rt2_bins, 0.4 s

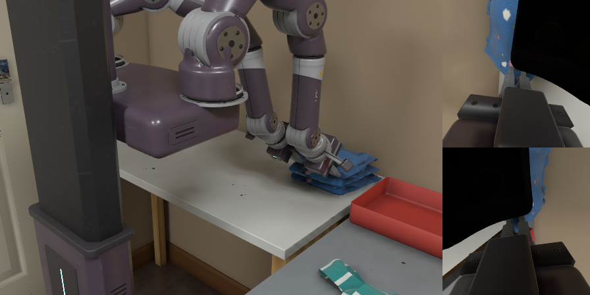R 472 -239 81, 76 0 -65, 65 0 76, 13. L 475 -118 83, 76 -1 -65, -65 1 -76, 12. Base. Camera -576 -813 624, 67 63 -38, 69 -73 0

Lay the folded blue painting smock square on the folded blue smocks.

0 125 128 127 128 128 128 229 125 128 127 128 128 128 231 128 128 128
